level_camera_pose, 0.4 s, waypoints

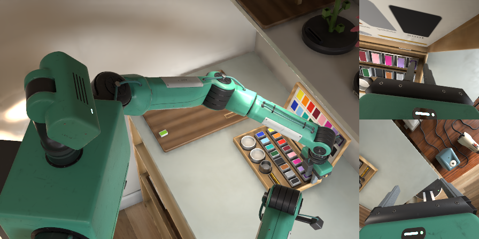R 214 1272 618, 0 100 0, -12 0 -99, 110. L 402 1471 950, 0 100 1, 43 1 -90, 23. Camera 1509, -3 77 64, 100 4 0
R553818405500600500488500401110 L601868487500600501543501410023

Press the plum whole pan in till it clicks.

R555818405500600500488500401110 L602869488500600501543501410022
